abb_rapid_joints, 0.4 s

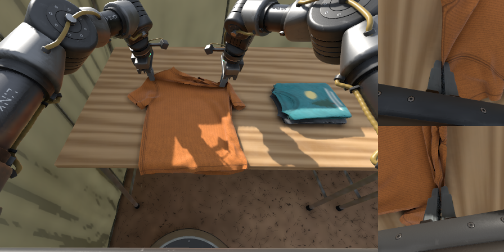R joints 104 4 -129 54 -55 31 -122, 704 -134 831, 13 11 -99, 99 -1 13, 4. L joints 101 -1 -138 37 -51 42 -127, 745 156 830, 16 -11 -98, -99 0 -16, 2. Torso joints 602. Base. Head 0 52. Camera 125 0 1291, 61 0 -79, 0 -100 0
T_ROB_R: MoveAbsJ [104.2,3.8,-129.1,53.5,-55.1,31.0,-121.8], vmax, fine, tool0;
T_ROB_R: g_MoveTo 3.7;
T_ROB_L: MoveAbsJ [100.7,-1.0,-138.3,36.8,-51.0,41.6,-127.2], vmax, fine, tool0;
T_ROB_L: g_MoveTo 2.4;
Set_torso [602.2];
Set_base [0.0,0.0,0.0];
Set_head [0.1,52.0];

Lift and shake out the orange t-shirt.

T_ROB_R: MoveAbsJ [100.3,-0.3,-132.3,45.8,-57.0,35.2,-124.9], vmax, fine, tool0;
T_ROB_R: g_MoveTo 5.7;
T_ROB_L: MoveAbsJ [95.5,-5.8,-144.6,27.0,-50.4,47.1,-127.6], vmax, fine, tool0;
T_ROB_L: g_MoveTo 0.0;
Set_head [0.1,51.9];
